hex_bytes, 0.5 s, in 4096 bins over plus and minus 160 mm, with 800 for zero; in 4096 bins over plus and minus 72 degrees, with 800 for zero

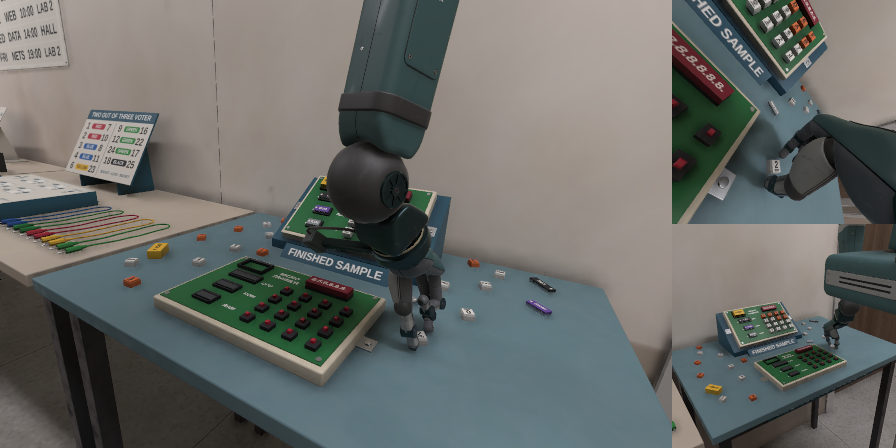R 127 254 378, 17 98 -12, 63 -1 78, 19, tips 15 23 125, 15 70 126, 7 43 74. Base. Camera 272, 2 29 96, 100 -5 0

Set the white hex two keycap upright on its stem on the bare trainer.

82E7F37FE6884DB55CCE1800800800800800800800800800800800800
